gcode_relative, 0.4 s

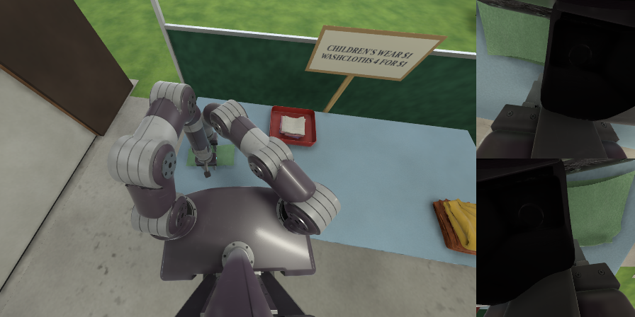R 438 135 33, -4 0 -100, 0 100 0, 41. L 327 137 37, 0 0 -100, -1 -100 0, 41. Base. Camera 2 -1 836, 42 -1 -91, -3 -100 0

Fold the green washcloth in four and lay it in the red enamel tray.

T1 G91 G1 X-0.5 Y-0.3 Z-17.5
